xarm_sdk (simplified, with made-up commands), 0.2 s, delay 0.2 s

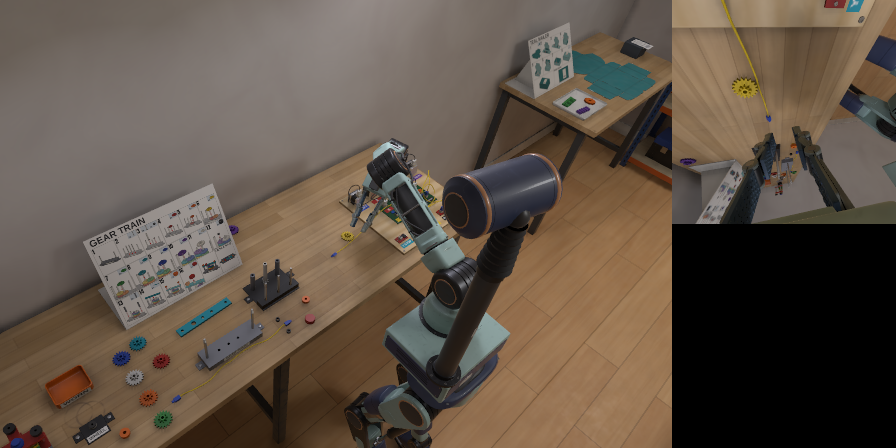R 500 -121 124, -18 63 -76, -96 -27 0, 32. Base. Camera -335 851 1384, 49 -51 -71, -64 -76 9
arm.set_servo_cartesian([499.6, -121.3, 123.8, 180.0, 40.6, -74.3])
arm.set_gripper_position(197)
base.move(0.0, 0.0, 0.0)

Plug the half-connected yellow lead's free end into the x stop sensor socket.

arm.set_servo_cartesian([518.4, -93.8, 86.3, 181.1, 45.9, -82.0])
base.move(0.0, -0.1, 0.0)
